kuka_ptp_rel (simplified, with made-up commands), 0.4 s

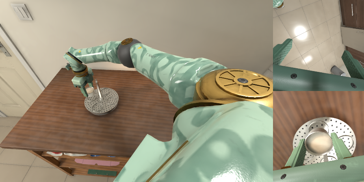R joints 84 28 -101 46 -112 87 -30, 597 -305 104, -1 -1 -100, 39 -92 1, 54. L joints 134 24 -127 114 158 -113 108, 350 208 328, -19 48 -86, 4 88 48, 110. Torso joints 422. Base. Head -53 46. Camera 89 -65 610, 41 -56 -72, -80 -60 0

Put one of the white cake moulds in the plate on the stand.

R: PTP_REL {A1 -1.03, A2 -0.68, A3 0.28, A4 -1.35, A5 0.35, A6 -1.06, A7 -0.67}
R: GRIP(47.8)
L: PTP_REL {A1 -0.03, A2 0.07, A3 -0.02, A4 -0.01, A5 -0.05, A6 -0.01, A7 -0.04}
